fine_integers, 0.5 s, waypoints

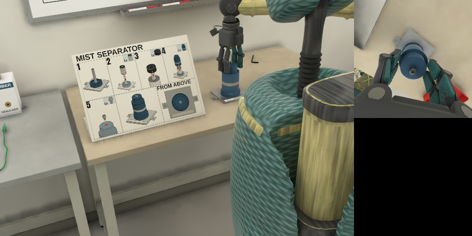R 676 -137 128, 1 0 -100, 35 -94 0, 62. Base. Camera -585 515 700, 83 -27 -49, -35 -94 -6
67612,-13664,12753,30915,5551,139,6163,0,0,0

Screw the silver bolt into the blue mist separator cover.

67638,-13636,15163,30902,5552,139,6161,9,3,-1
